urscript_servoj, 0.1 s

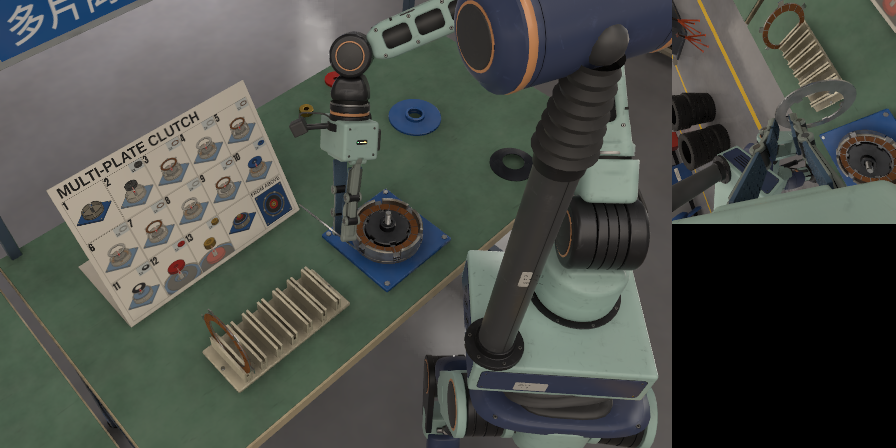R joints -3 47 78 112 -15 65 -32, 109 375 231, -53 0 -85, 75 47 -47, 20. Torso joints 350. Base. Camera -616 339 1130, 63 4 -78, 7 -100 0
servoj([-0.0463, 0.8131, 1.3588, 1.9478, -0.2692, 1.1298, -0.5539])
rq_move(218)
set_torso([0.350])
set_base([0.000, 0.000, 0.0000])

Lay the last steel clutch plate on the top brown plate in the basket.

servoj([-0.1278, 0.7398, 1.2948, 1.8972, -0.3142, 1.2422, -0.4935])
rq_move(237)
